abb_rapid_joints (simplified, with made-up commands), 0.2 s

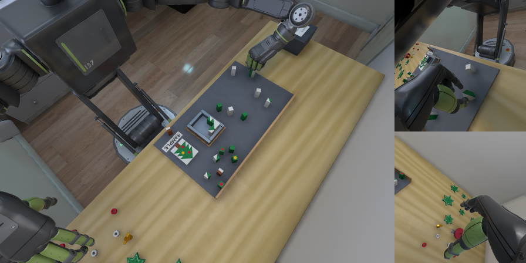R joints 90 64 -52 105 -104 97 -145, 479 -334 274, 0 0 -100, 100 0 0, 96, tips 15 -12 123, 21 106 124, 4 106 125, -13 107 122, -28 104 102. L joints 78 50 -68 50 110 -112 -114, 483 396 66, 1 -1 -100, 51 86 -1, 10, tips 15 -29 125, 15 -65 126, 6 -43 74, -10 -40 66, -21 -39 59. Torso joints 374. Base. Camera 673 -151 672, -28 28 -92, 77 64 -4
T_ROB_R: MoveAbsJ [90.0,64.4,-52.3,105.0,-103.7,97.1,-145.3], v10, fine, tool0;
T_ROB_R: g_MoveTo 96.0;
T_ROB_R: Set_thumb [14.9,-12.0,123.1];
T_ROB_R: Set_index [21.1,105.6,124.2];
T_ROB_R: Set_middle [3.9,106.3,125.3];
T_ROB_R: Set_ring [-12.5,106.7,121.6];
T_ROB_R: Set_little [-28.1,104.3,102.2];
T_ROB_L: MoveAbsJ [77.7,50.2,-67.8,50.5,109.8,-112.3,-114.5], v10, fine, tool0;
T_ROB_L: g_MoveTo 10.3;
T_ROB_L: Set_thumb [15.2,-29.0,124.8];
T_ROB_L: Set_index [15.1,-65.4,125.9];
T_ROB_L: Set_middle [6.3,-43.4,74.1];
T_ROB_L: Set_ring [-10.0,-39.8,65.7];
T_ROB_L: Set_little [-21.4,-39.1,59.3];
Set_torso [374.0];
Set_base [0.0,0.0,0.0];

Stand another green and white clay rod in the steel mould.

T_ROB_L: MoveAbsJ [76.6,50.8,-67.7,51.8,109.6,-110.7,-114.1], v50, fine, tool0;
T_ROB_L: g_MoveTo 10.6;
T_ROB_L: Set_thumb [15.3,-29.6,124.8];
T_ROB_L: Set_index [15.0,-65.1,125.9];
T_ROB_L: Set_middle [6.2,-43.5,74.3];
T_ROB_L: Set_ring [-10.1,-39.9,65.6];
T_ROB_L: Set_little [-20.7,-38.8,59.1];
